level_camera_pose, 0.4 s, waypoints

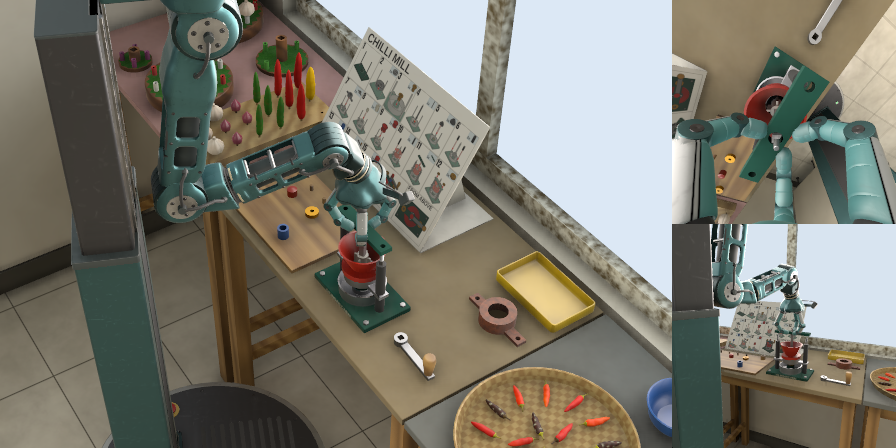R 45 1420 1501, -1 100 -4, -84 -3 -54, 28, tips 0 -29 136, 17 10 136, -17 10 135. Base. Camera 1590, 0 68 73, 100 0 0
R511855625499600496416497446028t500500500i500500500m500500500 B500500500

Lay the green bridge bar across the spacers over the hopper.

R511857625499600496416497446013t500510495i497493496m503492496
